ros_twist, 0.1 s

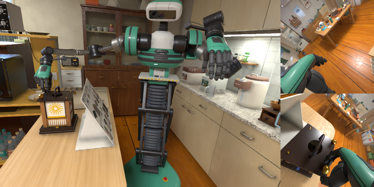R 293 -663 1063, -15 -6 -99, 96 22 -16, 36, tips 15 21 124, 24 72 125, 7 72 125, -10 40 65, -22 40 58. L 535 167 1268, 0 0 -100, -100 0 0, 96, tips 15 12 123, 21 -106 124, 4 -106 125, -13 -107 122, -28 -104 102. Base. Camera 1145 -35 1367, -95 -8 -32, -10 99 6

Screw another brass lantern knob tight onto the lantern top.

right_twist: {linear: {x: -0.004, y: -0.003, z: 0.006}, angular: {x: 0.01, y: -0.02, z: 1.32}}
right_gripper: {position: 0.036}
right_thumb: {thumb_x: 0.000, thumb_y: 0.000, thumb_z: 0.000}
right_index: {index_x: 0.000, index_y: 0.000, index_z: 0.000}
right_middle: {middle_x: 0.000, middle_y: 0.000, middle_z: 0.000}
right_ring: {ring_x: 0.000, ring_y: 0.000, ring_z: 0.000}
right_little: {little_x: 0.000, little_y: 0.000, little_z: 0.000}
left_twist: {linear: {x: 0.000, y: 0.000, z: 0.000}, angular: {x: 0.00, y: 0.00, z: 0.00}}
left_gripper: {position: 0.096}
left_thumb: {thumb_x: 0.000, thumb_y: 0.000, thumb_z: 0.000}
left_index: {index_x: 0.000, index_y: 0.000, index_z: 0.000}
left_middle: {middle_x: 0.000, middle_y: 0.000, middle_z: 0.000}
left_ring: {ring_x: 0.000, ring_y: 0.000, ring_z: 0.000}
left_little: {little_x: 0.000, little_y: 0.000, little_z: 0.000}
cmd_vel: {linear: {x: 0.000, y: 0.000}, angular: {z: 0.00}}
